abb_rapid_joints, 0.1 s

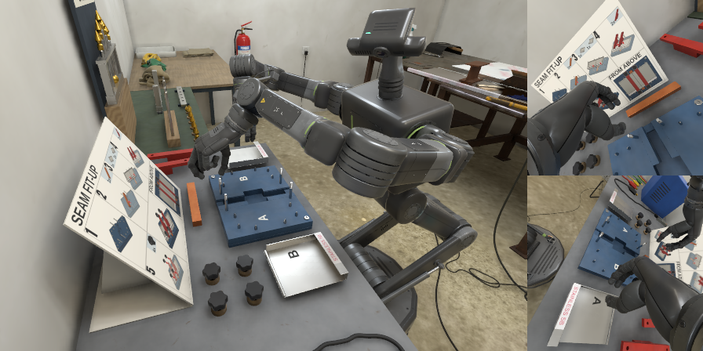R joints 107 61 -71 114 111 -82 -22, 431 -204 930, -2 -14 -99, 21 97 -14, 21, tips 15 27 125, 24 63 126, 6 64 126, -10 40 66, -21 39 60. L joints 120 20 -91 93 67 -82 73, 597 16 950, 7 0 -100, -100 3 -7, 36, tips 15 -21 124, 24 -72 126, 6 -72 125, -10 -40 66, -22 -39 60. Torso joints 149. Base. Camera 677 658 1353, -28 -79 -55, -95 32 2
T_ROB_R: MoveAbsJ [106.5,61.2,-71.1,113.9,111.5,-82.4,-21.9], vmax, fine, tool0;
T_ROB_R: g_MoveTo 21.4;
T_ROB_R: Set_thumb [15.1,26.9,124.6];
T_ROB_R: Set_index [23.9,62.6,125.7];
T_ROB_R: Set_middle [6.4,63.9,125.6];
T_ROB_R: Set_ring [-10.2,40.5,66.4];
T_ROB_R: Set_little [-21.4,39.2,59.9];
T_ROB_L: MoveAbsJ [119.9,20.2,-90.7,92.9,67.4,-81.7,73.2], vmax, fine, tool0;
T_ROB_L: g_MoveTo 35.6;
T_ROB_L: Set_thumb [15.1,-21.1,124.4];
T_ROB_L: Set_index [23.7,-71.6,125.5];
T_ROB_L: Set_middle [5.8,-71.8,125.3];
T_ROB_L: Set_ring [-10.0,-40.1,66.0];
T_ROB_L: Set_little [-21.7,-39.5,59.8];
Set_torso [149.2];
Set_base [0.0,0.0,0.0];

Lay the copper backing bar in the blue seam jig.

T_ROB_R: MoveAbsJ [105.7,60.2,-71.9,113.9,110.7,-83.2,-23.2], vmax, fine, tool0;
T_ROB_R: g_MoveTo 16.5;
T_ROB_R: Set_thumb [15.1,29.9,124.6];
T_ROB_R: Set_index [23.9,60.9,125.8];
T_ROB_R: Set_middle [6.6,62.1,125.5];
T_ROB_R: Set_ring [-10.3,40.6,66.3];
T_ROB_R: Set_little [-20.8,39.2,60.0];
T_ROB_L: MoveAbsJ [117.8,16.2,-92.4,88.9,63.9,-79.2,74.4], vmax, fine, tool0;
T_ROB_L: g_MoveTo 34.1;
T_ROB_L: Set_thumb [15.1,-21.5,124.5];
T_ROB_L: Set_index [23.8,-70.5,125.1];
T_ROB_L: Set_middle [5.8,-71.3,125.4];
T_ROB_L: Set_ring [-10.1,-40.2,65.9];
T_ROB_L: Set_little [-21.5,-39.5,59.7];
